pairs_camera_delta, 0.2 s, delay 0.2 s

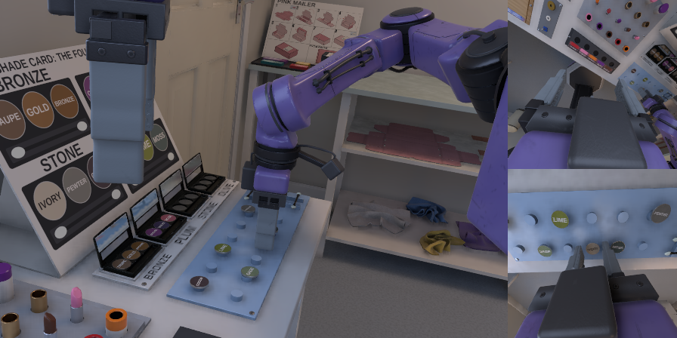R 19 103 786, -10 92 37, 12 -36 93, 36. L -87 -24 345, -10 92 37, -13 -38 92, 94. Base. Camera 409, 10 -92 -37

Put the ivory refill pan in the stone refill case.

R: position x=-1 y=+4 z=+2 rotation rx=+0.0 ry=-0.2 rz=+0.0 | L: position x=+0 y=+0 z=+0 | base forward=+0 left=+0 turn_left=+0.0
